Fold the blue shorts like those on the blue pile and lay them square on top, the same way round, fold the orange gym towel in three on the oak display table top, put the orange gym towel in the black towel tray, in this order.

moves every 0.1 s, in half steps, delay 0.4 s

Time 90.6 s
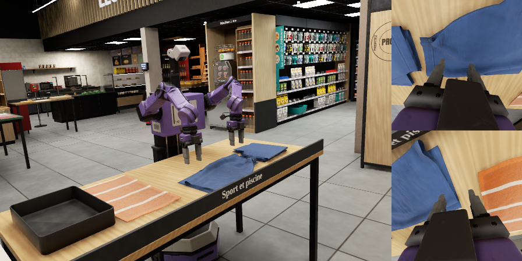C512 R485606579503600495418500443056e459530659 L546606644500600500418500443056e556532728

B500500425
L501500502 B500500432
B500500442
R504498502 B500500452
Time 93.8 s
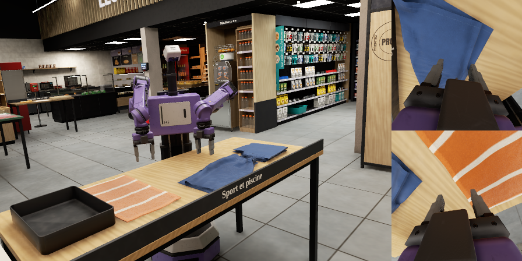C512 R433607604500600498406500467065e422519682 L506607614500600500417500556063e544537687

R572502539503488500500e509496508 L541506493500546500500
R574504538503488500503e509498505 L542508495500546500500
R573506537503488500500e504500502 L539508494500546500500
R574506538500488500500e504502499 L539508494500546500503
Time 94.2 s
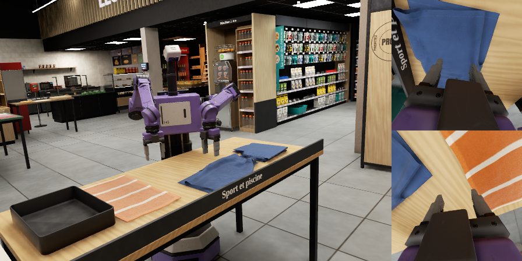C512 R444607610500600499408500460068e423517683 L513608613500600500434500575070e549540688

R575508540500488500500e503504497 L539508494499546498500
R578508540500488500503e510506500 L542508495499546498500
R582508542502488499500e512510496 L542510495500546500500
R585510542502488499500e517514496 L543512496500546500503
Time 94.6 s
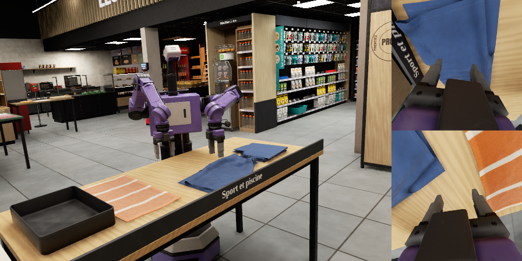C512 R456608616500600500411500454071e424516685 L519609612500600500455500589073e552542688

R586512544500488500500e516518495 L542514495500544500500
R587516545500488500500e515522490 L542516495500544500500
R587516545500488500500e514528486 L540516496500544500500
R586516544500488500503e515532483 L540516496500546500500
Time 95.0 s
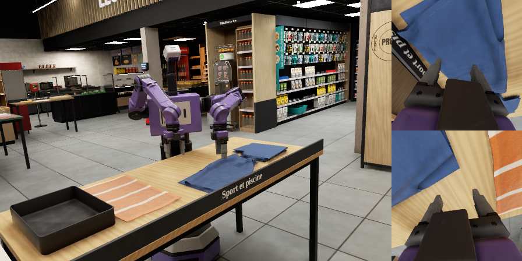C512 R469609622500600500414500448074e425517684 L526611611500600500479500598076e555545689

R583520543502488499500e515538480 L537520496500546500500
R581520540500488497500e517540479 L537520496500546500500
R577522538500488497500e518544481 L535522495500544500500
R572522535499488498500e523544484 L533522497499544498500
